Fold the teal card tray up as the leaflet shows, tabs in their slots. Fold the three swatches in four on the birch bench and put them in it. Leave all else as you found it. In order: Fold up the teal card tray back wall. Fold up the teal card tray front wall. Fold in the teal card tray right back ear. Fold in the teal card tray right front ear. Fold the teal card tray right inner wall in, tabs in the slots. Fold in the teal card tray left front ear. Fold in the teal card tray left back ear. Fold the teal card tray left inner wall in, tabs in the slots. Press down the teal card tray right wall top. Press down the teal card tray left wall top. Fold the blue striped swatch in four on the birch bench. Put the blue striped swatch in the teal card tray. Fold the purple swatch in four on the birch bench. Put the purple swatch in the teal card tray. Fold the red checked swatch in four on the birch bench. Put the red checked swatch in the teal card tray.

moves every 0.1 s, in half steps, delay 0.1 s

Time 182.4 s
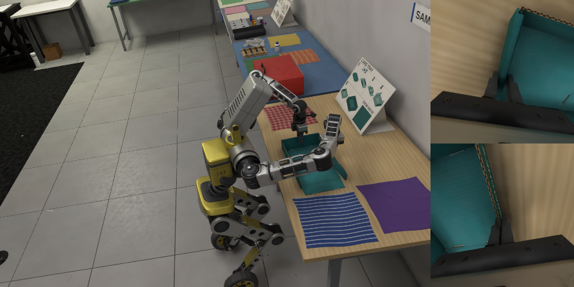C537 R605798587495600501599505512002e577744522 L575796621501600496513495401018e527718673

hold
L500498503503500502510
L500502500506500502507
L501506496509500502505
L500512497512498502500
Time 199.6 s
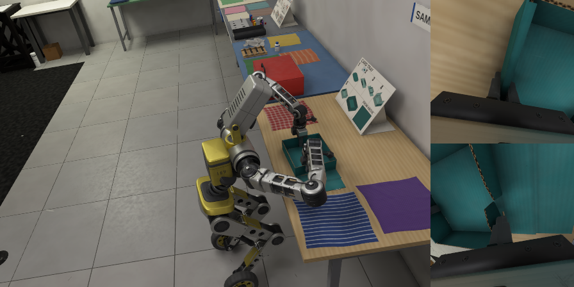C537 R572796560496595531512531406000e555746472 L575802622501600500512500401009e529719671

R508488445507500501500 L500500500
R526482439514500501500 L500494503499498502500
R540484437520500503500 L498492509497500500500
R549488439525500504500 L498492516
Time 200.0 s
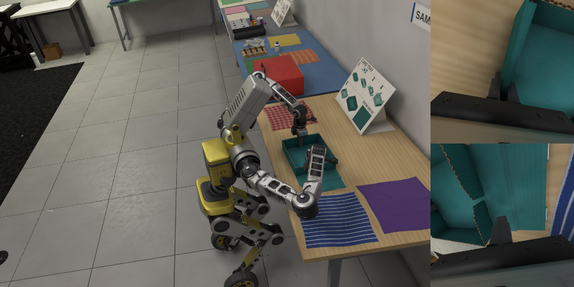C537 R575793547495592538512539409000e543751461 L575802622500600500513500401009e529719672

R547498441527500504500 L497496523497500500500
R540510447526500503500 L497500526
R530522462522500502500 L498502524
R520530478517500501500 L499504520498500499500e490512523
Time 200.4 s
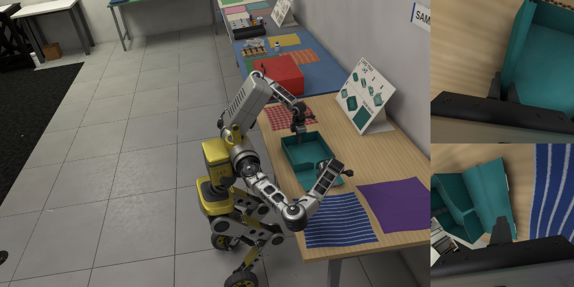C537 R585794535493583556511556418000e535756457 L574801627500600498513498401009e526720676

R509532492512500502500 L498504512494500498500e492520527
R502530501 L499504504493500499500e494520523
R499522504 L500502500493500499500
R498516509 L500502500493500499500
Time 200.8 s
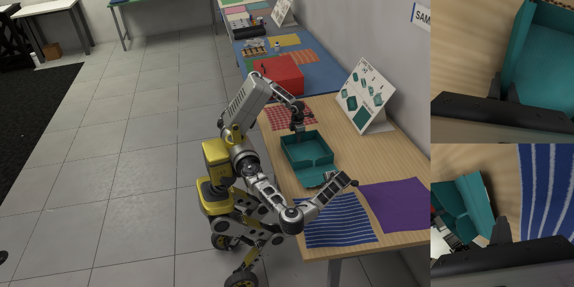C537 R586800534491578561510562422000e534757456 L574802630501600495513495401009e524724680

R497510513 L500500500
R496506518
R497502520
R498500522
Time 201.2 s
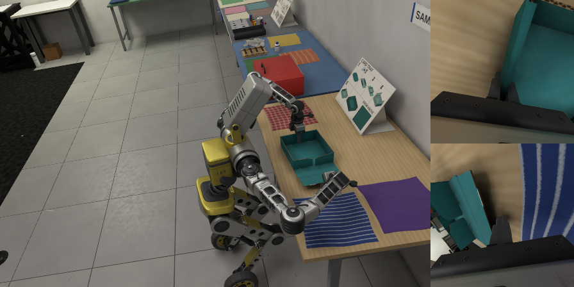C537 R586802537491579561510562422000e535757457 L574802630501600492513492401009e524724681

R500498523
R497498523 L500500500502500501500
R496490518 L500502500504500501500
R498482516 L500504497507500501500
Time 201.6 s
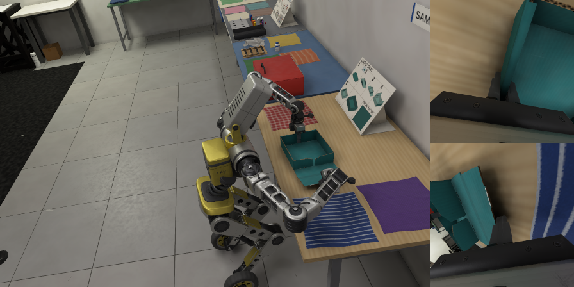C537 R585802541492579561510561422000e538757458 L574802630501600494512494401009e524724680

R496472518500500500500 L499506494509498502500
R497464520e509482507 L499506494506500502500
R496460525e514482508 L499506494502500501500
R496458530
